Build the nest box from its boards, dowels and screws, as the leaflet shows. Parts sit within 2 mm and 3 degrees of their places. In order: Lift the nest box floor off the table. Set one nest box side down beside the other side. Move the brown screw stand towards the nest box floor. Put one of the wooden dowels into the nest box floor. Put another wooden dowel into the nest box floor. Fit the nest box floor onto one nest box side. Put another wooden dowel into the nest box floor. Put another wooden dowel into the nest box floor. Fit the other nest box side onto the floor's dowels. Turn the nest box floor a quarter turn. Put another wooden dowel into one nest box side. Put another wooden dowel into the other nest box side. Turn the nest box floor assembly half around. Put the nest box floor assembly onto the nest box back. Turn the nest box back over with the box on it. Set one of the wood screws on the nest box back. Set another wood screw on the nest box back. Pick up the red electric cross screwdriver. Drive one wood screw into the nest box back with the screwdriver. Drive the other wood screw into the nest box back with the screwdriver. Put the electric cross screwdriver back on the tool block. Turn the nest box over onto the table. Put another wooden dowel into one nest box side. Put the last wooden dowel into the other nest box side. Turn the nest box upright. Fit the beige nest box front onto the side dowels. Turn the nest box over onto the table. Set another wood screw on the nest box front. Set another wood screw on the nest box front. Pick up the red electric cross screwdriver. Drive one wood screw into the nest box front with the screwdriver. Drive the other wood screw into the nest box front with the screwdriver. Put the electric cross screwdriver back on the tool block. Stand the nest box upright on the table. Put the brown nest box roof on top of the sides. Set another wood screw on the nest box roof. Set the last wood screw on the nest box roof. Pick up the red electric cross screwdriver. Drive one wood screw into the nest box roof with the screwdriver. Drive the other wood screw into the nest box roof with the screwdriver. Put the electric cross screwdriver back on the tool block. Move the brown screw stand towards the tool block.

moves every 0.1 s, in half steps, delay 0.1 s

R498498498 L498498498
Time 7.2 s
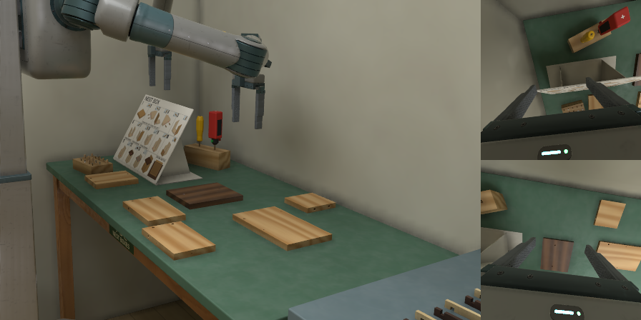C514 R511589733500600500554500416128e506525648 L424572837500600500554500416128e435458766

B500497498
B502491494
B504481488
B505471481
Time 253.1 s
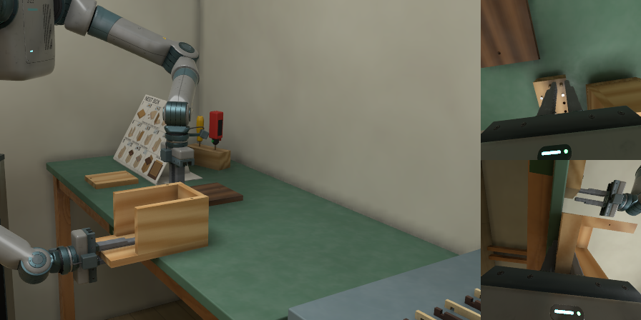C514 R443645604585500553500400500018e317595576 L460636661500600500554500416021e454536739

Re503502505 L498500500
Re503502505 L498500500500500500479
Re503502505
Re503502505
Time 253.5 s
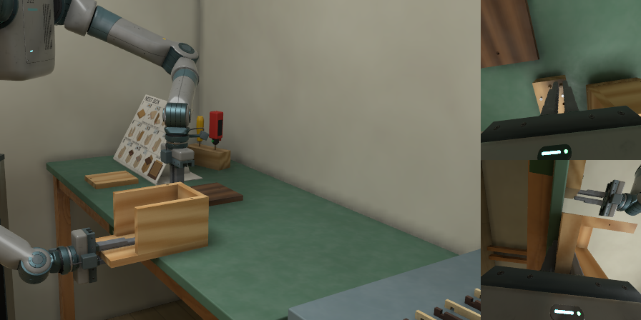C514 R443645604585500553500400500018e318595576 L460637661500600500554500416006e454536739

Re503502505
Re503502505
Re503502505
Re503502505
Re503502505
Re503502505
Re503502505
Re503502505
Re503502505
Re503502505
Re503502505 L498492502
Re503502505 L498470502
Re503502505 L500442500
Re503502505 L501412496
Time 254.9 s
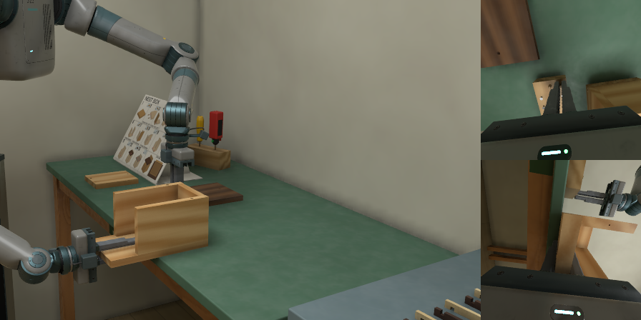C514 R443645604585500553500400500018e317595576 L460635661500600500554500416006e454534740

Re503502505 L501390487
Re503502505 L504370472
Re503502505 L508356455
Re503502505 L516352433
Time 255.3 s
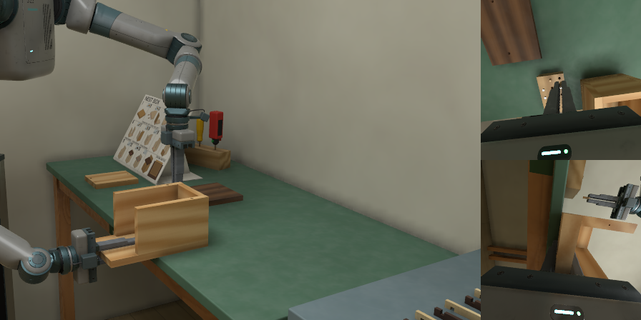C514 R443645604585500553500400500018e318595576 L461617658500600500554500416006e458523739

Re503502505 L520356414
Re503502505 L526368396
Re503502505 L529382381
Re503502505 L534400367
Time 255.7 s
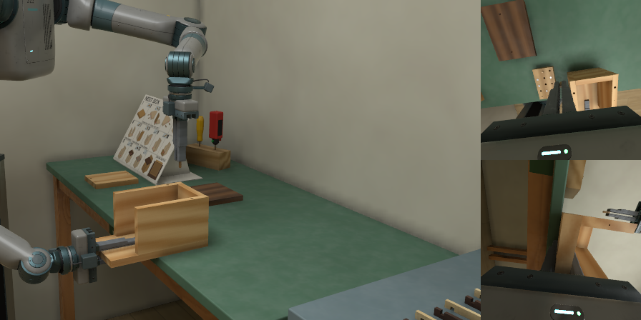C514 R443645604585500553500400500018e317595576 L464594644500600500554500416006e463511725

Re503502505 L536422357
Re503502505 L538452348
Re503502505 L536488349
Re503502505 L533542370
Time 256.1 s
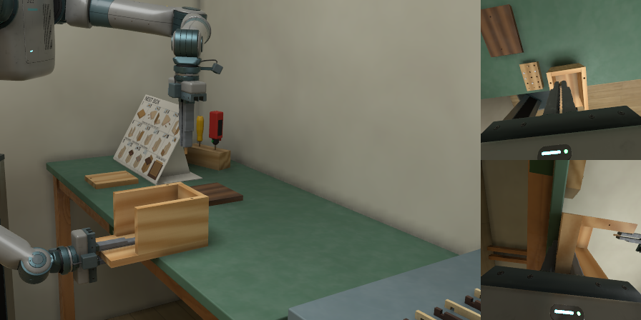C514 R443645604585500553500400500018e317595576 L471583621499600501554501416006e462506701

Re503502505 L525584400
Re503502503 L516602441
Re503502503 L508594472
Re503502503 L504562489
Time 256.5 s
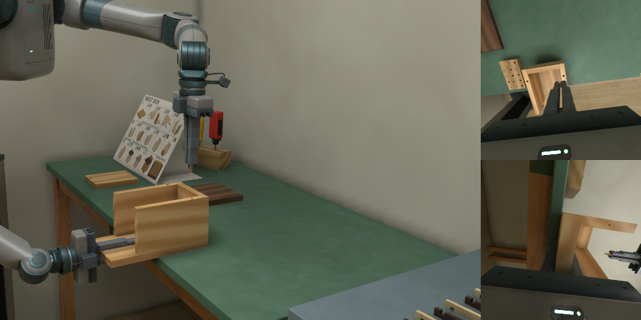C514 R443645604585500553500400500018e317595576 L475595605499600501554501416006e457514686

Re503502503
Re503502503
Re503502505 L498502502
Re503502505
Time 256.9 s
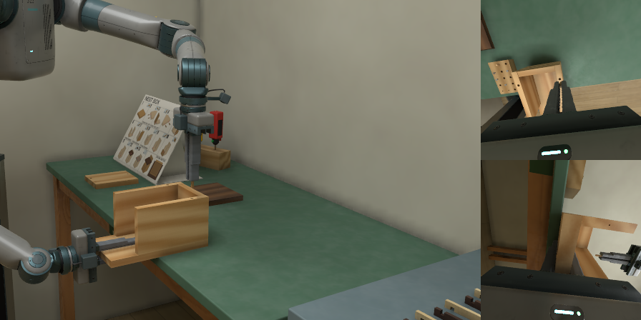C514 R443645604585500553500400500018e317595576 L475600604500600500554500416006e456516685

Re503502503
Re503502503
Re503502503
Re503502503
Re503502503 L497502503
Re503502503 L495518505
Re503502503 L495534507500502498500
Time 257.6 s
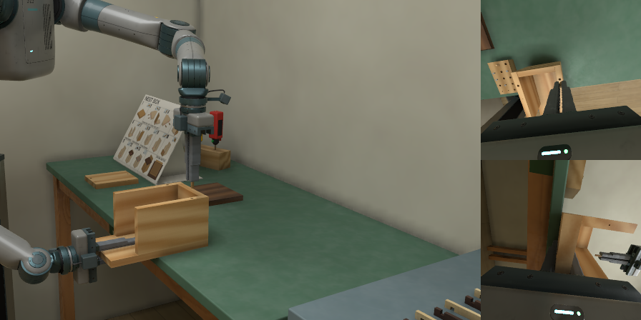C514 R443645604585500553500400500018e317595576 L475601604500600500554500416006e456517685

Re503502503 L495540507
Re503502503 L497538507
Re503502503 L499532504
Re503502503 L498528502
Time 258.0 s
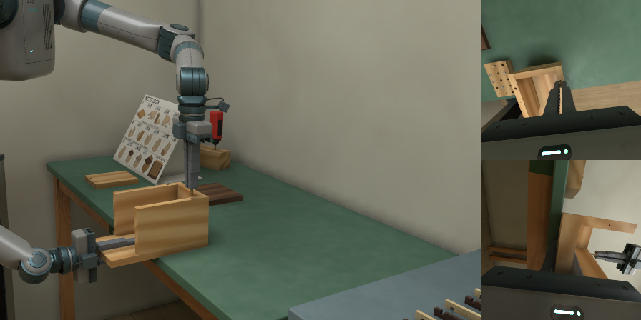C514 R443645604585500553500400500018e317595576 L475607605500600500553500415006e455521685

Re503502503 L497518503
Re503502505
Re503502503
Re503502505
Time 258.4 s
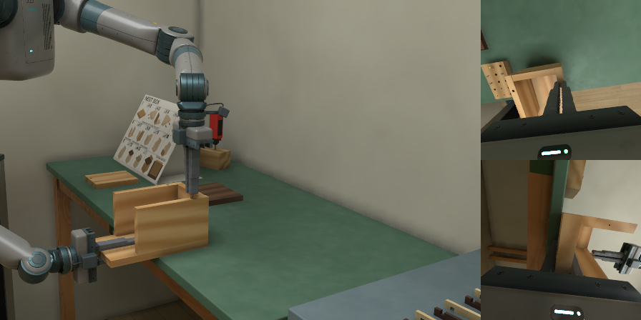C514 R443645604585500552500400500018e317595576 L475609605501600500553500415006e455522685

Re503502503 L498506502
Re503502503
Re503502505
Re503502503
Re503502503 L498504502500500500511
Re503502503
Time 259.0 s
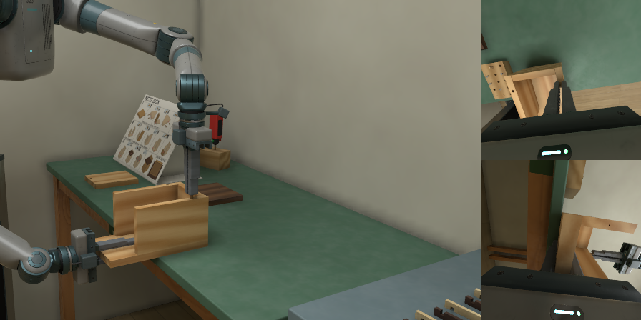C514 R443645604585500552500400500018e317595576 L475610605501600500553500415006e455522685

Re503502503
Re503502503 L498486502
Re503502503 L497466503
Re503502505 L497460503
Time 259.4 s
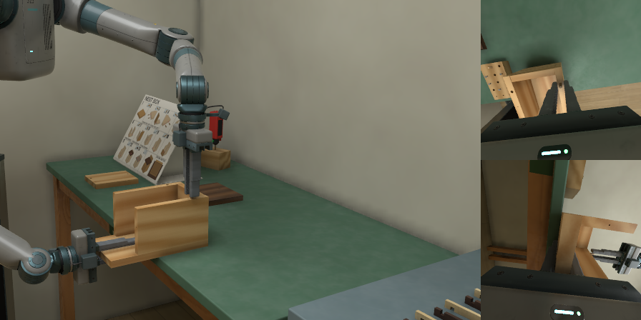C514 R443645604585500553500400500018e317595576 L475610605501600500553500415017e455521685

Re503502505 L497468503
Re503502505
Re503502505 L498494502
Re503502505
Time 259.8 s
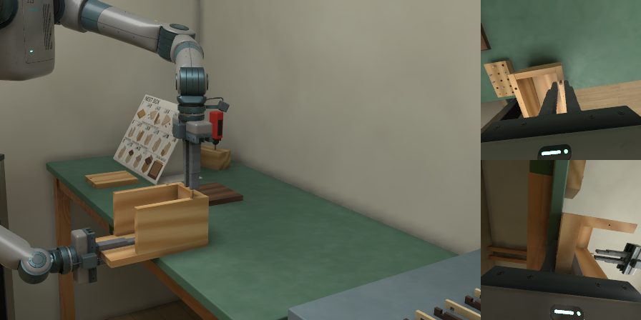C514 R443645604585500553500400500018e317595576 L475606605501600500553500415017e456519686

Re503502505 L498498502500500500483
Re503502505
Re503502505
Re503502505
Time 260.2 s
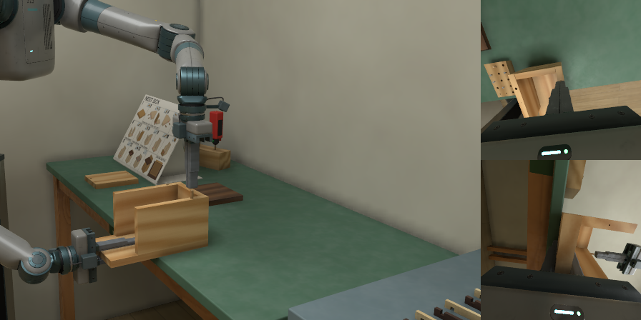C514 R443645604585500553500400500018e317595576 L475606605501600500553500415000e456519686

Re503502505 L498500502
Re503502505 L498510502
Re503502505 L498522502
Re503502505 L498532502
Re503502505 L498534502
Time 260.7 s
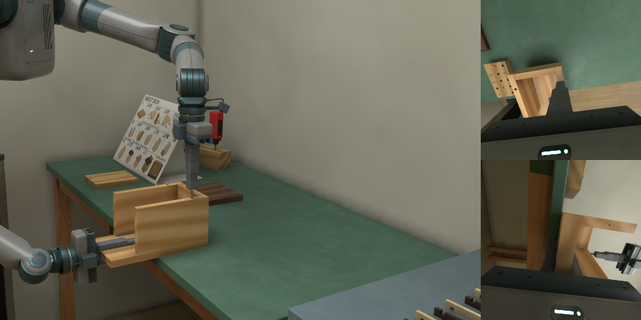C514 R443645604585500553500400500018e317595576 L475608605501600500553500415000e455520685

Re503502505 L497542503
Re501502504 L498548502
Re501502504 L498544502
Re501502504
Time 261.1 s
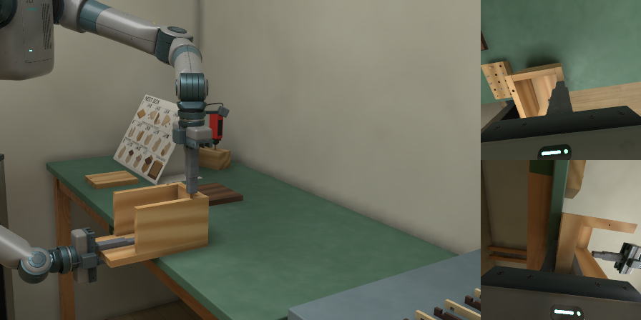C514 R443645604585500552500400500018e318595577 L475610605501600500553500415000e454522684

R500496500e500502502
Re500502502
Re500502502
Re502500502
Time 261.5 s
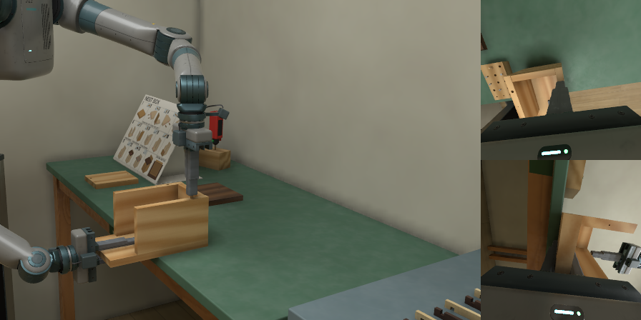C514 R443645604585500552500400500018e318595577 L475611605501600500553500415000e454523684

Re502500502
Re500500502
Re502500502
Re502500502 L498512500
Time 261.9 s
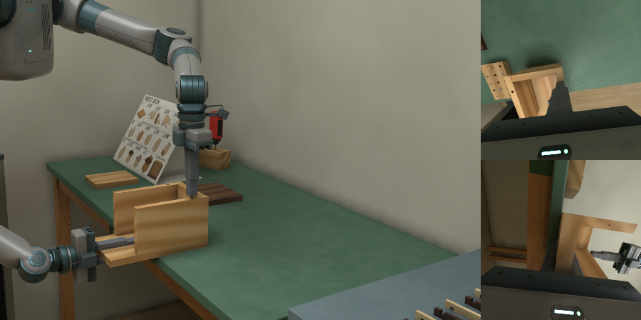C514 R443645604585500552500400500018e318595577 L475611605501600500553500415000e454523684

Re502500502 L498488502
Re503500503 L495464513
Re502498502 L490444531
Re503498503 L478440566
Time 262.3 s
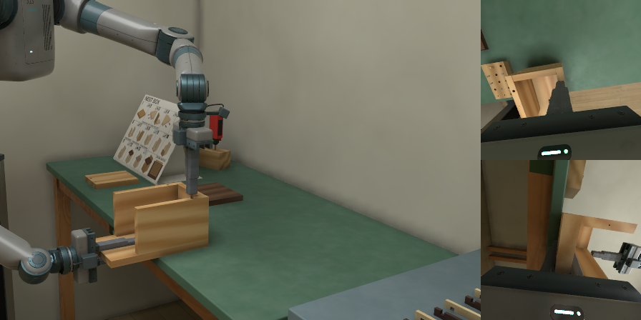C514 R443645603585499553500400500018e317595576 L475609605500600501553500415000e455522685

Re503498503 L464458606498500500520
Re503500505 L457486637
Re503500505 L452512654
Re503500505 L451530658
